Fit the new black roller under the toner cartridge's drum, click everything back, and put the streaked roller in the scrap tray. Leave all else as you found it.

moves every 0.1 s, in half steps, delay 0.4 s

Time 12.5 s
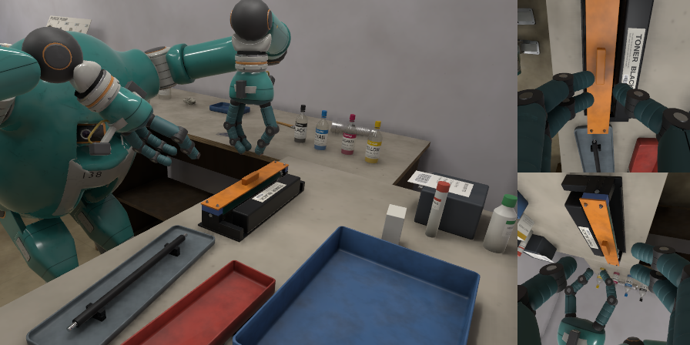C523 R470560406560571537427531560051t500465645i512534646m488534646e371539347 L500563431505600497584495447018t500518646i512483646m488483646e508521505

R523506530477502508500e573468523
R521502526477502506500e565466528
R518502522476504502500e555466527
R516500517478504500500e547468527
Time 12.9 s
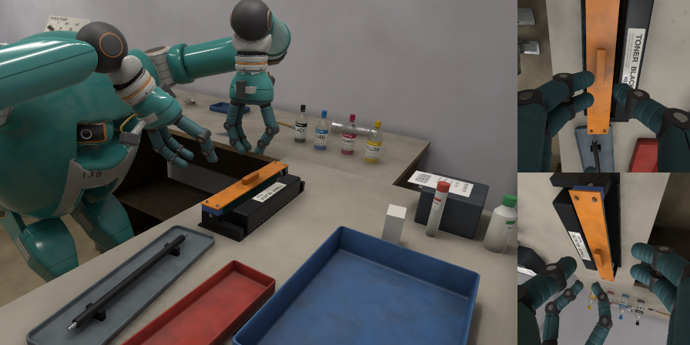C523 R477564414553581526423532556051t500465645i512534646m488534646e390536349 L500563431505600498584495447018t500518646i512483646m488483646e508521505

R511498513480504500500e537468524
R511494509484504500500e528470521
R509496507486504499500e524478518
R504498504490502501500e515484513
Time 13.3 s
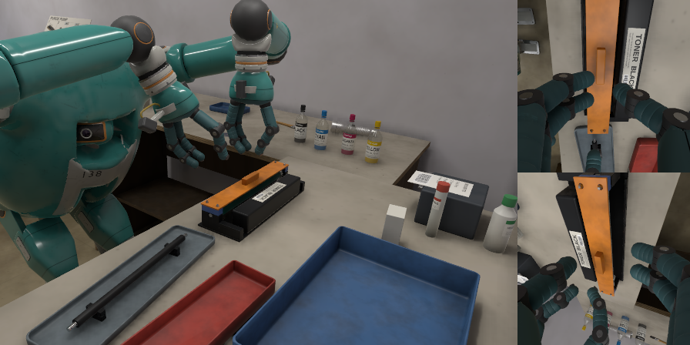C523 R481565419550586510423539551051t500465645i512534646m488534646e405529355 L500563432505600498584495447018t500518646i512483646m488483646e508521505

R502498502
hold
hold
hold
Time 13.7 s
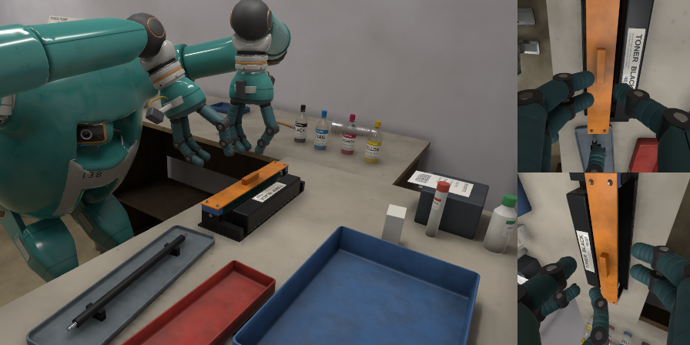C523 R483564421550586498425545548051t500465645i512534646m488534646e412523360 L500563432505600497584495447018t500518646i512483646m488483646e508521505

R506514501 L500510500
R514528501500500498500 L500524500
R524546502 L500540502
R532556501 L500546504
R534560501 L502544502
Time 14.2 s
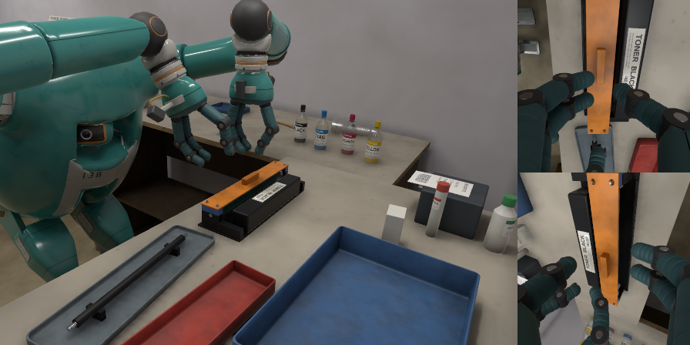C523 R483564421550587497425545548051t500465645i512534646m488534646e413522361 L500563431505600497584495447018t500518646i512483646m488483646e509521505

R530554499 L502540502
R526548499 L500530502
R524542500 L500522500
R518534500 L500514500
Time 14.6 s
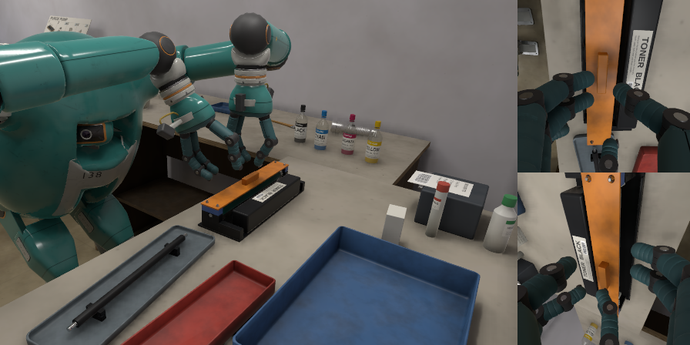C523 R489574421550586497425546548051t500465645i512534646m488534646e417529362 L500571432505600497584495447018t500518646i512483646m488483646e510526506

R512528499 L500512500
R504526500e504506504
R500526500
R500530498
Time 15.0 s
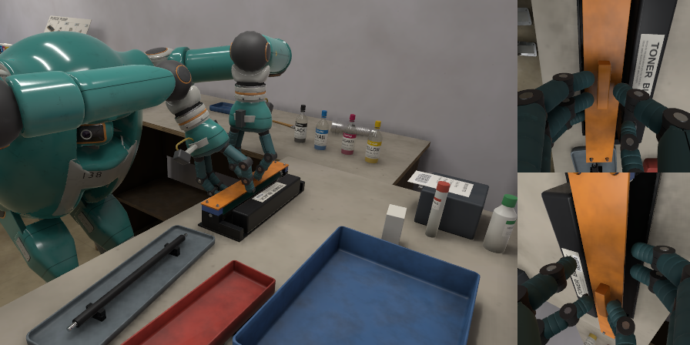C523 R494584421550586497425546547051t500465645i512534646m488534646e420534363 L500577432505600497584495447018t500518646i512483646m488483646e511529507

R502532498
R502530496501500506500t500504500i500500501m500497500
R502530496t500510499i500497500m500494499 Lm500499501
Rt500515498i500494499m500490498
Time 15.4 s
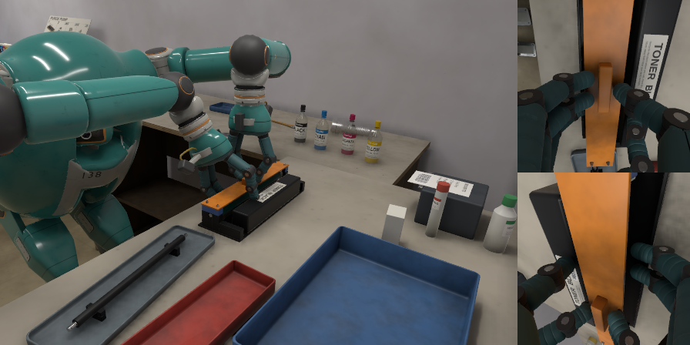C523 R495587421552585497426548547053t500463645i512532646m488534646e420535363 L500578432505600497584494447017t500518646i512483646m488483646e511529507

L502502498502500500500i500499501
Rt500502501i500506501m500506501
Rt500502502i500509502m500509502
Rt500503502i500509501 L504504500
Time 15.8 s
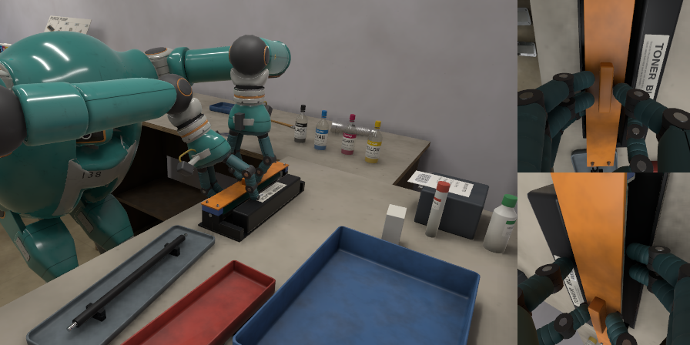C523 R495587421554584496427549547051t500462644i512529646m488531646e420536363 L500578432505600497584494447017t500518646i512483646m488484646e511530507

Lm500498501
Rt500505502i500509501m500501500
Rt500506502i500509501
Rt500507501i500510501 Li500500499
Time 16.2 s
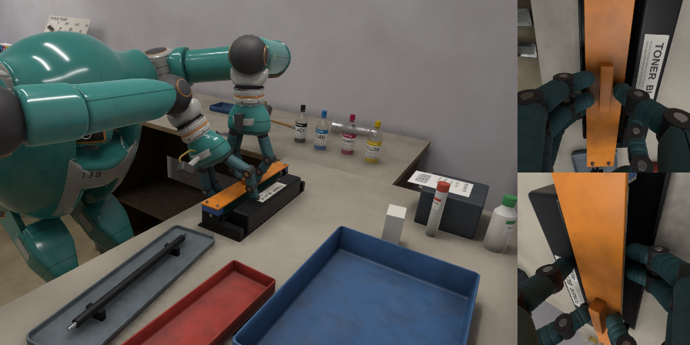C523 R495587421555584495427550546051t500462644i512528646m488531646e420536363 L500578432505600498584495447017t500518646i512483647m488484647e511529506

Rt500507501i500510501
Ri500511502
Rt500508501 Lt500495500i500504500m500505500
Rt500508500i500511501
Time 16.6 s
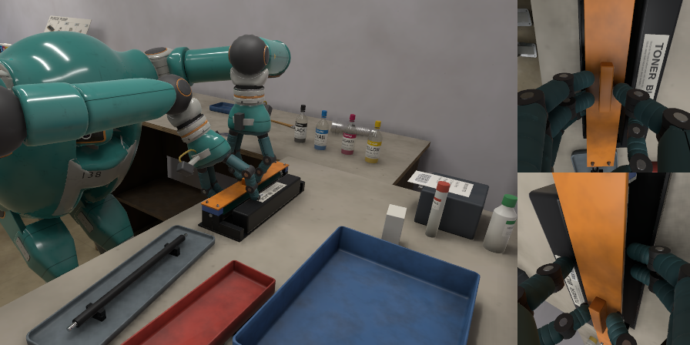C523 R495587421555584495427550546053t500462646i512530646m488534647e420536363 L500578432505600498584495447017t500518646i512483647m488484647e511529506

Ri500511501 Lt500495500m500506500
Ri500512501 Lt500500499i500504501m500506500
Li500504501m500506500
Rt500508500 Li500505500m500501499
Rt500508499i500512500 Li500506499m500500499
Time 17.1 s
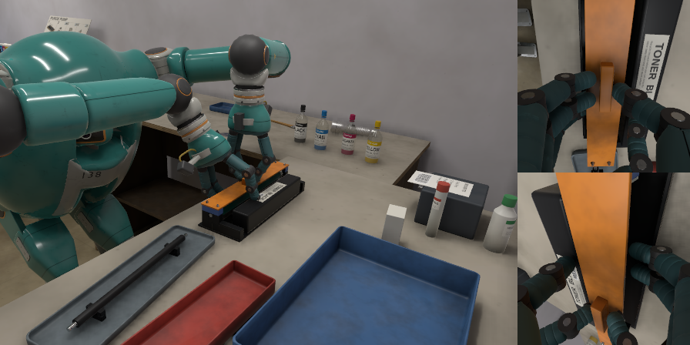C523 R496587421555584495427550546052t500464646i512532647m488534647e420536363 L500578432505600498584495447012t500515646i512486646m488487647e511529506

Lt500492497i500506497m500507497
Ri500512500 Lt500477489i500517492m500519492
Ri500513501 Lt500465478i500528484m500529484
L504498498t500463474i500531481m500532481
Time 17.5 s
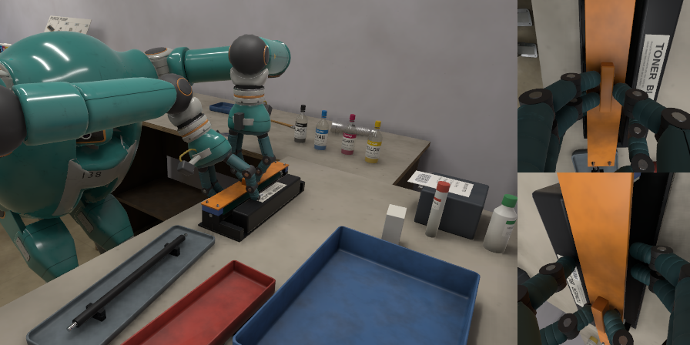C523 R496587421555584495427550546052t500464646i512532647m488534647e420536363 L500578432505600498584495446010t500517646i512490647m488489647e511529506

Rt500508500 L504490498
L504484498t500464475
Rt500508500 L504476498e496478500
Ri500513501 L502482500t500465476e498484504
Rt500509500 L502484498e498492500
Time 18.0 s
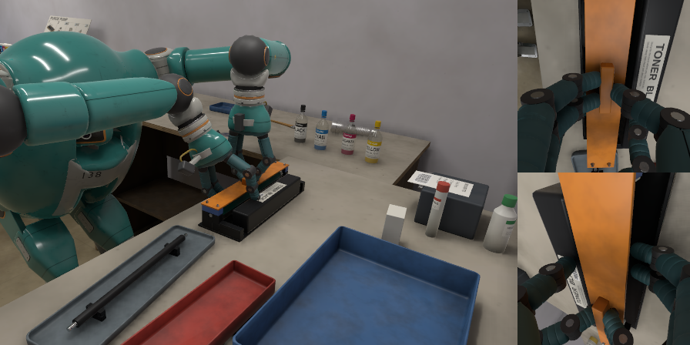C523 R496587421554584495427550546052t500464645i512533646m488534647e420536363 L500578432505600498584495447005t500514644i512491646m488491646e511530506

L502490498e498492500
Ri500513500 Le500498502
Rt500509499
Ri500514500
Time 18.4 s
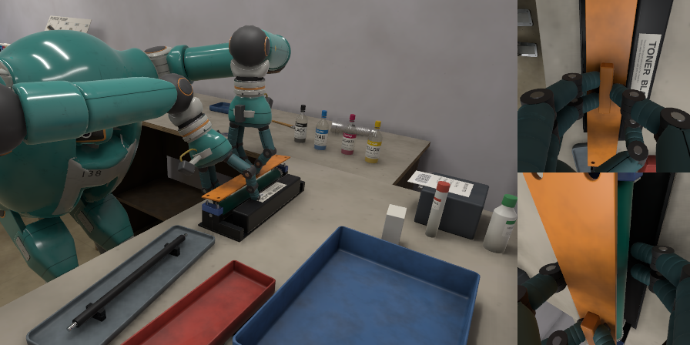C523 R496587421554584495427550546052t500465646i512533647m488534647e420535363 L500573432505600498584495447005t500513644i512491646m488491646e510526506

hold
hold
hold
Ri500513501 L504502498
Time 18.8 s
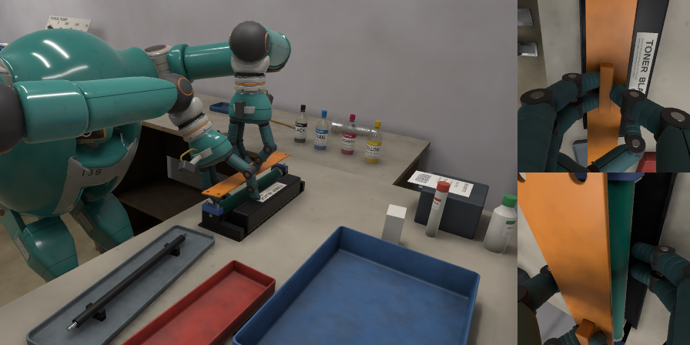C523 R496587421554584495427550546052t500465645i512534646m488534647e420535363 L500572432505600498584495447005t500513644i512491646m488491646e510526506

L506502497
hold
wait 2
Rt500508500 L511502511500500502500
L523502526500500504500
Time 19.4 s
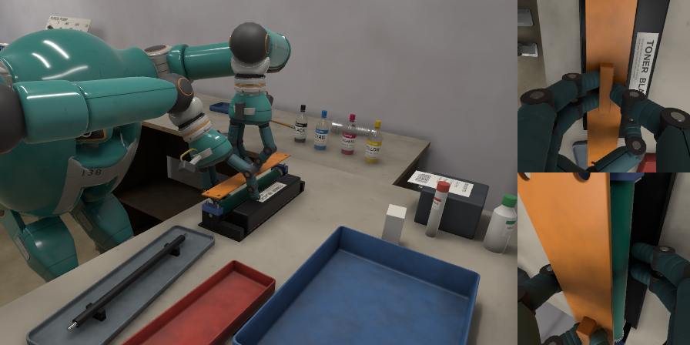C523 R496587421554584495427550546052t500465645i512534646m488534647e420535363 L500573432505600498584495447005t500513644i512491646m488491646e510526506

L541500548503500508500
L555500565505498510500
L565500570505498510500
L572502559505500510500
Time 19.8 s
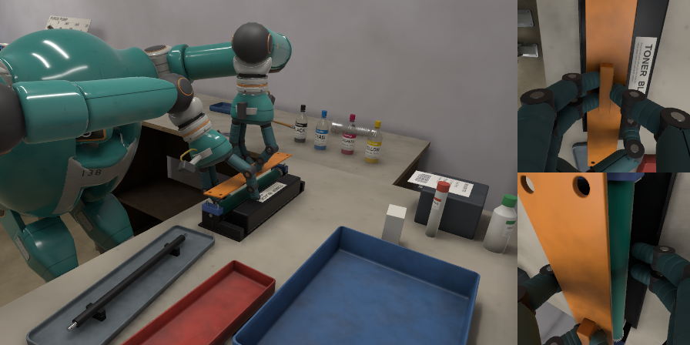C523 R496587421554584495427550546052t500465645i512534646m488534647e420535363 L501573434504600498584495447005t500513644i512491646m488491646e510526507

L583502526505500508500e501500510
R496532500505500512500i500514501 L592504491t500466478i500531481m500534479e499500474
R496526500508500515500 L595512462502500502500e494500438
R496518500510500519500 L593524448
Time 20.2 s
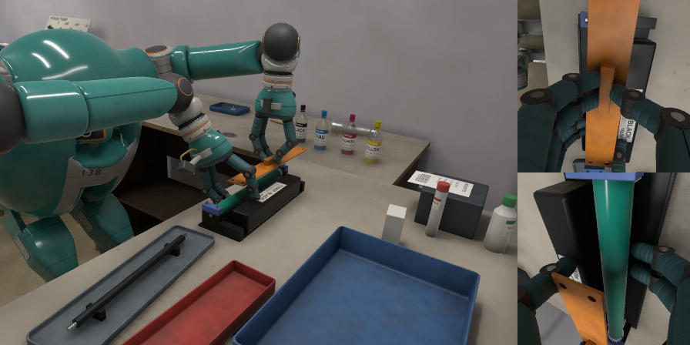C523 R496587421554584495427550546052t500465645i512534646m488534647e420535363 L515572449497600501585503447005t500513644i512491646m488490647e513528521

R496508500510500519500i500512501 L581534448
R494496501 L566548457
R484482502503500506500i500507500 L547554469
R476468502498500496500i500504500 L530554479
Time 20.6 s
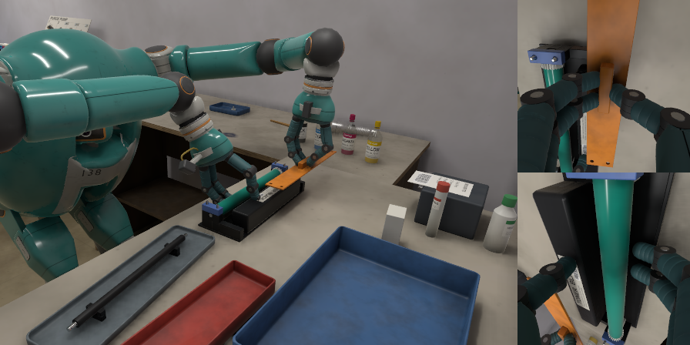C523 R496586421552586497425547547053t500465646i512536647m488534647e420535363 L532574445494600503585507447005t500513644i512491646m488491647e512529515

R478464502495500492500t500498500i500497500 L515544488
R482470502495500494500t500494500i500491499 L507534493
R490484501t500493500i500491499 L504524498
Ri500493499 L500514498
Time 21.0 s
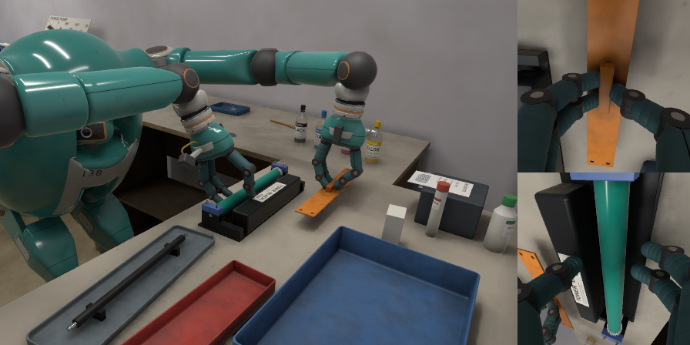C523 R494584421547588499423542548050t500472645i512544648m488534647e420533363 L545584437494600503585507447005t500513644i512491646m488491647e508533498

hold
hold
L500502500
hold
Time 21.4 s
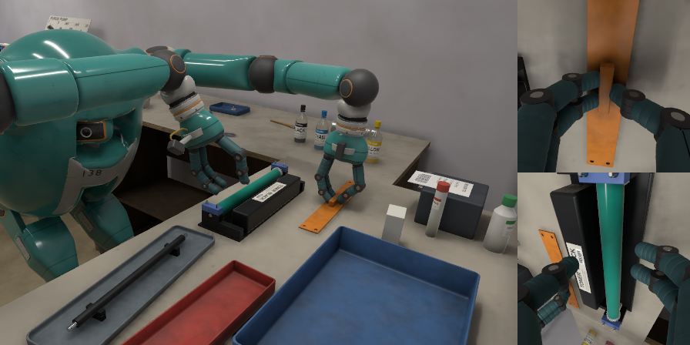C523 R491578421550586496425546547052t500466645i512536647m488534647e418530362 L547590435494600503585506447005t500513644i512491646m488491647e507537495

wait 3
L498502502
hold
Lt500467479i500532480
hold
hold
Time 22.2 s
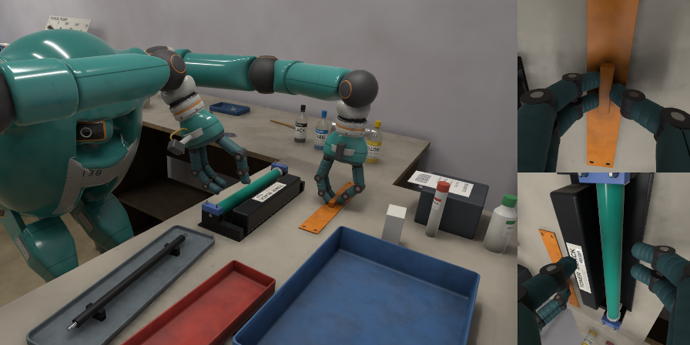C523 R491578421550586497425546547052t500465645i512534647m488534647e418530362 L546590435495600503585506447005t500513644i512491646m488491647e508537495

Rt500508500i500492500m500491500 Lt500482491i500517491m500518491
Rt500504500i500497500m500497500 Lt500499500i500501500m500501500
Rt500518495i500486497m500486497 Lt500501500i500499500m500499500
Rt500505500i500495500m500495500 Lt500502500i500497500m500497500
Rt500503501i500496500m500496500 Lt500503500i500497500m500497500
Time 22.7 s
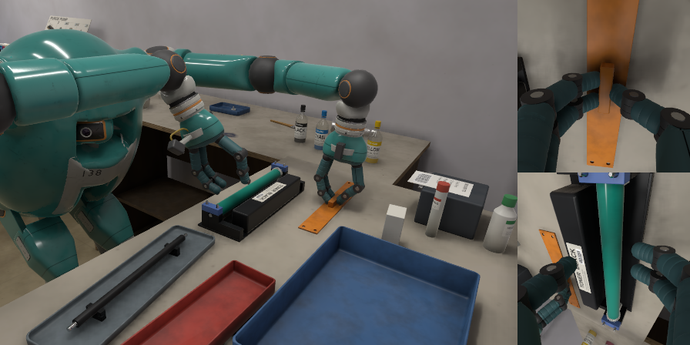C523 R491578421550586497425546547049t500467645i512533647m488533647e418530362 L546590436495600503585506447005t500513644i512491646m488491647e508537496

Rt500504500i500496500m500496500 Lt500503500i500497500m500496500
Rt500521492i500483495m500483495 Lt500504500
Rt500504499i500497499m500497499 Lm500498500
Rt500492503i500504502m500504502 Lt500503500
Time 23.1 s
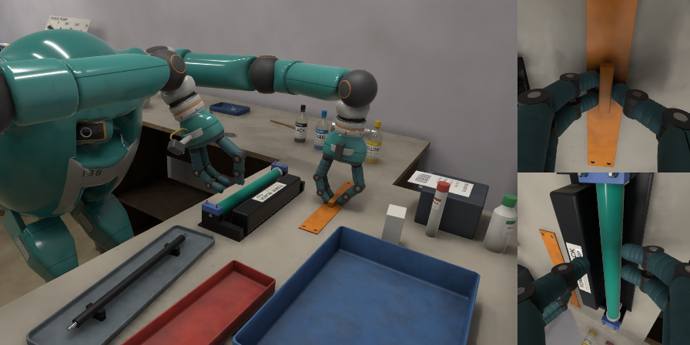C523 R491578421550586497425546547031t500476645i512524646m488524646e418530362 L546590436495600503585506447011t500516644i512488647m488488647e508537496

Rm500508503
hold
hold
L500498498
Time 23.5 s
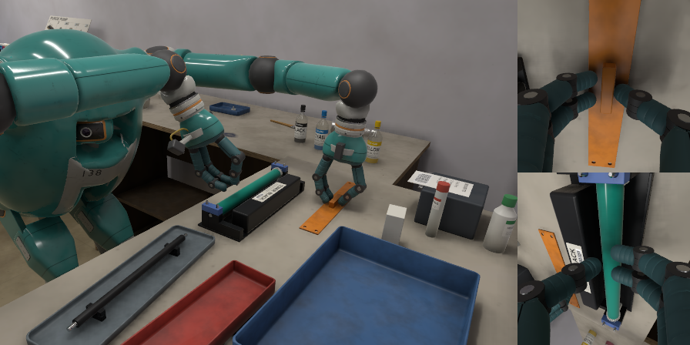C523 R491578421550586497425546547012t500487642i512516644m488516644e418530362 L546591436495600503585506447016t500519644i512486647m488485647e508537496

L500496498
L500488500t500500501i500498500m500498500
L500478500t500499501i500496500m500496500
L494464505500494500500
L487450509498486500500t500499501
